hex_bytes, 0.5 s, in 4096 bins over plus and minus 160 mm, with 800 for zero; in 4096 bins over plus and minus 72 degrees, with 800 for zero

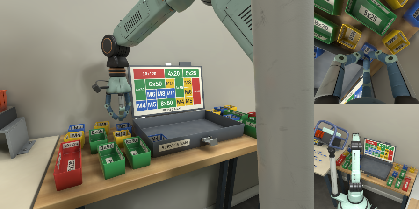R -142 180 565, 1 100 -2, -41 3 91, 15, tips 0 -16 147, 13 8 146, -14 8 146. Base. Camera 268, 0 23 97, 100 0 0

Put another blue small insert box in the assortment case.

7BC9CF90A7F27FA801E42800800800800800800800800800800800800
